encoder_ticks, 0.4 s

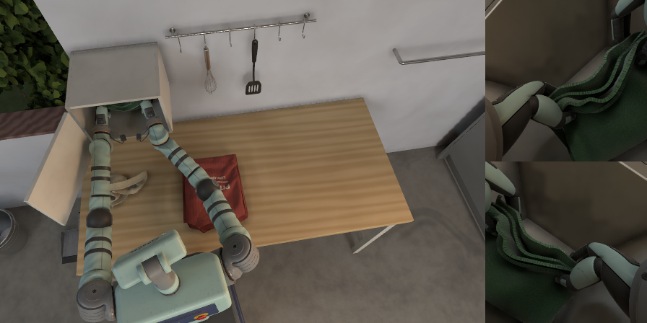R joints 77 8 -21 44 -53 -28 101, 797 -35 1210, 93 14 -35, 36 -5 93, 4, tips 14 30 104, 18 48 106, 1 46 105. L joints 76 12 -4 39 114 0 -92, 819 102 1211, 90 -24 -36, -36 5 -93, 6, tips 15 -33 103, 20 -51 104, 4 -52 104. Torso joints 281. Base. Camera -173 -164 2335, 44 -14 -89, -30 -95 0
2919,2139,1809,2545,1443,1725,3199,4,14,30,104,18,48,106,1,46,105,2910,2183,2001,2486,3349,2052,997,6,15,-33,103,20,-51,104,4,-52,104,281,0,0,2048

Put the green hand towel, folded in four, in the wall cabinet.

2864,2134,1814,2618,1520,1698,3116,0,18,64,84,16,23,92,4,34,99,2871,2295,1721,2594,3532,2193,1015,0,18,-64,85,16,-30,94,4,-42,100,281,0,0,2048
